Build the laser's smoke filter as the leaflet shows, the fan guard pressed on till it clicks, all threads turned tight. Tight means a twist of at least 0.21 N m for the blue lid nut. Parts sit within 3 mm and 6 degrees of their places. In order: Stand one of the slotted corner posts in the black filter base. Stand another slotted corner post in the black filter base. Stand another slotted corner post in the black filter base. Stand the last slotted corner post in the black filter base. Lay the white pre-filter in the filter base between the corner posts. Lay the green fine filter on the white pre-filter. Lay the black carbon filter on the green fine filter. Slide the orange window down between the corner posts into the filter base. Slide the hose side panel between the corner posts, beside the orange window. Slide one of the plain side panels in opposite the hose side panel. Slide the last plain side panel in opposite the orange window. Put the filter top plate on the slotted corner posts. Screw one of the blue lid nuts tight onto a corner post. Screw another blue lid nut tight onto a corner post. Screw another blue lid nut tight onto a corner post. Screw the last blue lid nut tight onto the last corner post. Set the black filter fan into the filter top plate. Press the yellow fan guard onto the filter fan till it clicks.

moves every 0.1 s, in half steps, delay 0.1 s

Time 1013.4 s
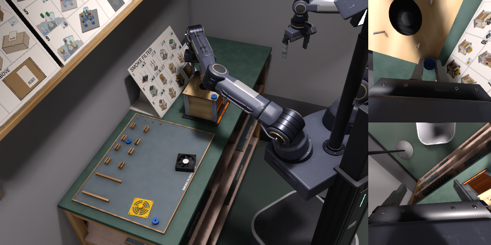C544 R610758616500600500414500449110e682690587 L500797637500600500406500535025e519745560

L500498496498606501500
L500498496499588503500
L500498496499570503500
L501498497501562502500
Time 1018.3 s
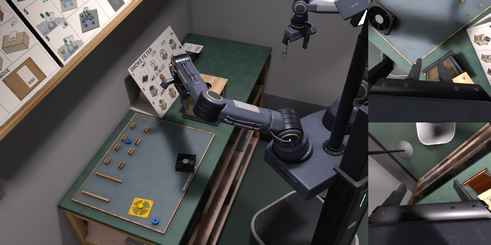C544 R610759616500600500414500449110e682690587 L483795570499600501458499591036e511728494

L477522392500476500503e530486429
L478522396500476500500e532490437
L478522394499476498500e532492442
L477522392499474498500e533494446
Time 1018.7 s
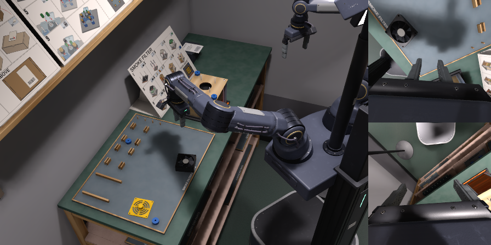C544 R609759616500600500414500449110e682690587 L477800548500600501442499582036e518726480

L477522392498474501500e534494448
L478522391498476501500e531498452
L479520393500476500500e529502457
L478522394500476500500e527506461
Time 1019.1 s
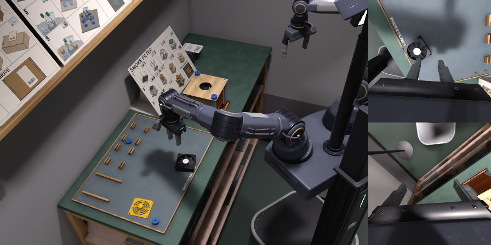C544 R609758616500600500414500448110e682690587 L471805525500600500428500570039e525725470

L477522392498474501500e525508462
L478522394498474501500
L478522394500476500500
L478522396500476500500
